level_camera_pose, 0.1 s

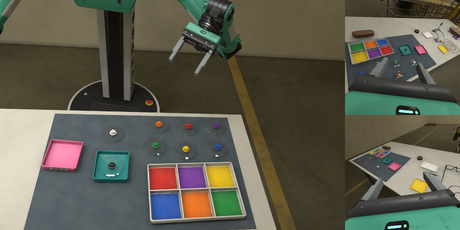R -564 528 761, 61 35 -71, -73 -10 -68, 110. L 98 538 717, -47 51 -72, -86 -10 49, 79. Camera 790, 8 73 68, 99 -11 0
R359632440561535429427490432110 L525634429453551428414490549079

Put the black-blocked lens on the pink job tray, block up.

R359632440561534429427490432110 L516641421454551428413492549072
